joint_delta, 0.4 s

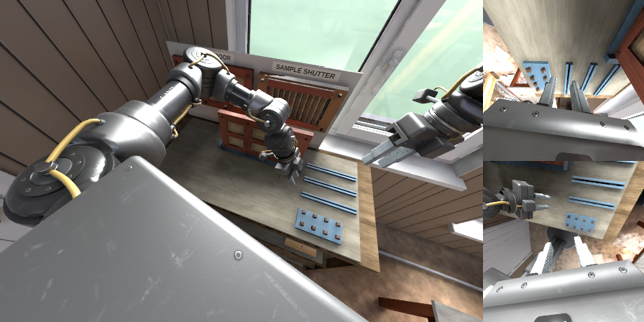R joints 125 21 -116 104 -55 39 -36, 486 -103 387, -14 24 -96, 55 -79 -28, 42. L joints 88 25 -109 110 -45 -10 81, 485 49 153, 10 -44 -89, 99 5 9, 28. Torso joints 760. Base. Head 34 54. Camera 110 41 706, 48 33 -81, 56 -83 0

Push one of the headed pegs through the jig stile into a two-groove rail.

R455430470389574513325500 L352486516503668387458500 T501 B500500500 E500500
